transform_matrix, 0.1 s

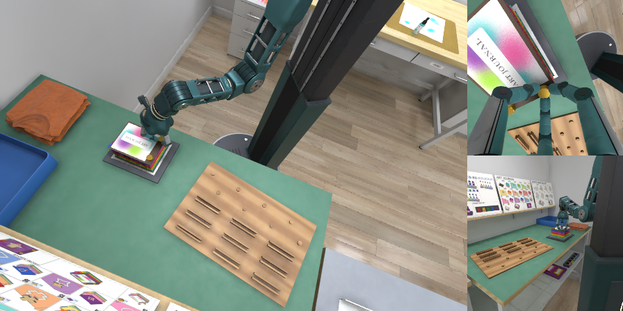R 477 113 98, 0 0 -100, -99 11 0, 16, tips 0 -19 151, 13 8 151, -13 8 151. Base. Camera 450 560 863, -25 -39 -89, -96 25 15
matrix: -0.114 -0.993 -0.003 0.477 -0.993 0.114 0.002 0.113 -0.001 0.003 -1.000 0.098; gripper: 0.016; thumb: 0.000 -0.019 0.151; index: 0.013 0.008 0.151; middle: -0.013 0.008 0.151
base: 0.000 0.000 0.000

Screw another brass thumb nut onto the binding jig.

matrix: -0.567 -0.824 -0.002 0.478 -0.824 0.567 0.003 0.115 -0.001 0.003 -1.000 0.099; gripper: 0.001; thumb: 0.000 -0.009 0.147; index: 0.001 0.000 0.143; middle: 0.000 0.000 0.143
